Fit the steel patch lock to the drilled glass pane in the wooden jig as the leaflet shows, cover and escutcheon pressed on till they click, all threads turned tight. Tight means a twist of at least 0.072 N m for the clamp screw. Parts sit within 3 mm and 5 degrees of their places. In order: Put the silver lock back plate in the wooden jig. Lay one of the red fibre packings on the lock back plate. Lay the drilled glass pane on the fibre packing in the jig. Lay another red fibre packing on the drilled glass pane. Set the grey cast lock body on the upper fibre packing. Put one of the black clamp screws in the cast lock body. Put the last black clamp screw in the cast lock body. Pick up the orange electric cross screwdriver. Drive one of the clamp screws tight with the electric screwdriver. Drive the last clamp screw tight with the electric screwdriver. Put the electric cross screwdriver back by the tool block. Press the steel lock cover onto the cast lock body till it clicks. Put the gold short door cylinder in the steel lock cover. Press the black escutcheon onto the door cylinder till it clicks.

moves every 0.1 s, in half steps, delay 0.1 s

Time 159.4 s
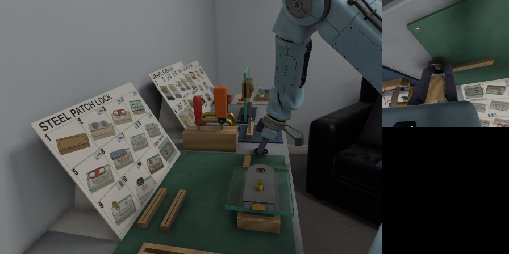C519 R550595446466593514462500407028e561485386

R484448431501452489500e523456439
R478450410499440487500e530454435
R479454398499430490500e537454437
R477462394498426491500
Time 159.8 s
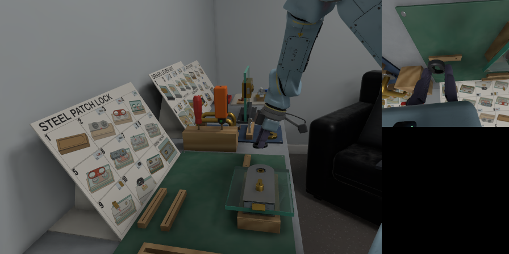C519 R547584432469595504494502400028e566476374

R476468390497424494500
R476476390496424496500
R475480388494422500500
R473488389493422504500e520486471
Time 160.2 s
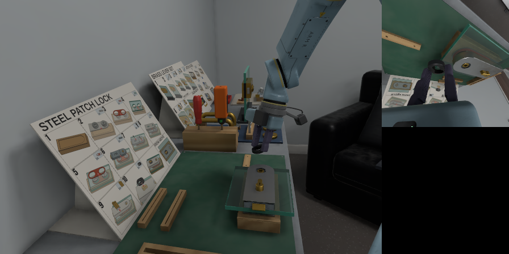C519 R542577409477596487548500413028e575468363

R478496391490424507500
R480502403490434507500
R484502428493450507500
R488502451494466505500
